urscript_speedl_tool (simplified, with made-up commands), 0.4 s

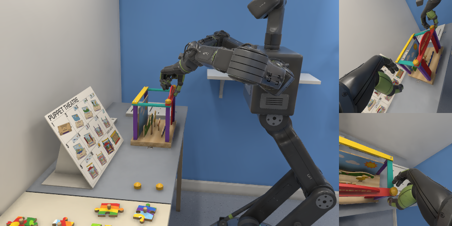R 32 383 1573, -1 100 -1, -85 0 53, 42, tips 15 18 124, 24 75 126, 6 75 126, -10 40 66, -22 40 59. L 12 312 1197, -18 96 19, 66 26 -70, 40, tips 15 -19 125, 23 -75 126, 6 -75 125, -10 -41 66, -21 -39 59. Base. Camera 1413, 1 32 95, 100 -2 0

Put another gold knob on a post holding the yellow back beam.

right: speedl(in_tool([0.061, -0.094, -0.065, 0.01, -0.02, -0.11]), a=5)
right: rq_move(146)
right: set_thumb([0.000, 0.000, 0.000])
right: set_index([0.000, 0.000, 0.000])
right: set_middle([0.000, 0.000, 0.000])
right: set_ring([0.000, 0.000, 0.000])
right: set_little([0.000, 0.000, 0.000])
left: speedl(in_tool([0.000, -0.001, 0.000, 0.00, 0.00, 0.00]), a=5)
left: rq_move(147)
left: set_thumb([0.000, 0.000, 0.000])
left: set_index([0.000, 0.000, 0.000])
left: set_middle([0.000, 0.000, 0.000])
left: set_ring([0.000, 0.000, 0.000])
left: set_little([0.000, 0.000, 0.000])
set_base([0.000, 0.000, 0.000])
